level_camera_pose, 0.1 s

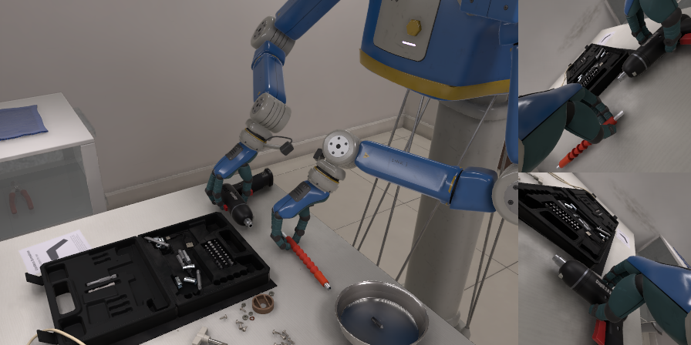R -63 596 944, 1 100 0, -92 1 -40, 38, tips 15 19 124, 21 72 125, 4 72 125. L 64 606 807, 0 100 0, 91 0 42, 9, tips 15 -33 124, 22 -57 125, 4 -58 125. Base. Camera 620, 0 48 88, 100 0 0
R484649486501600500408501460038t500500500i500500500m500500500 L516651452500600500591500542009t500500500i500500500m500500500 B500500500

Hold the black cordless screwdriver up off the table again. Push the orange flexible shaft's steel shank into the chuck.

R484646488500600500408500461024t502527493i499482495m500491498 L516649451500600500591500543000t503476490i499514494m500509496
